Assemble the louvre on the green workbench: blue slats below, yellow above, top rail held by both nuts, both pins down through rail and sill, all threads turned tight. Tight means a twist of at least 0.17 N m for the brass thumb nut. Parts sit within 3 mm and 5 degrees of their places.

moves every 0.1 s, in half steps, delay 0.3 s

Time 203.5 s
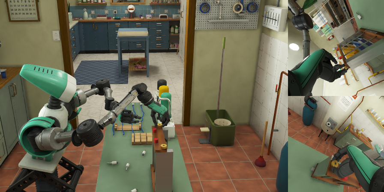C521 R521676601499600501598501482019t510529624i523561625m507564625r490542556l478542551e442656544 L492676614597509476524502597015t514474624i515431625m506457574r490460566l479461560e433672730

hold
R499498496500532500500e503484525
R499498496500560500500
R498498497500552500500t511535484m501484492
hold
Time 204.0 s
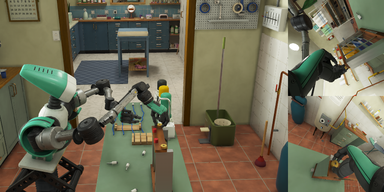C521 R521676601499600501597501477018t511529624i523561625m504563625r490543556l478542551e442655546 L492676614597509476524502597015t514474624i515431625m506457574r490460566l479461560e433672730

hold
Rt514535484m500482491
Rt511527490i497486495m500486494
R498496497500502503500t504510498i499495499m500495499
R498494497t500499500i500501500m500501500
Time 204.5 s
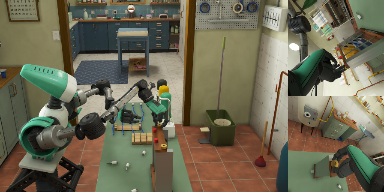C521 R521676600500600501587500451018t510529623i524561625m505563625r490543556l478542551e443653551 L492676614597509476524502597015t514474624i515431625m506457574r490460566l479461560e433672730

Rt500499500i500501500m500501500
Rt500499499i500502499m500502499
Rt500499500i500502500m500502500
R498498501500492500500t501495500i499505500m500506500r500499501l500499501
R498500501500454500500t503493500i499508500m500506500r500498504
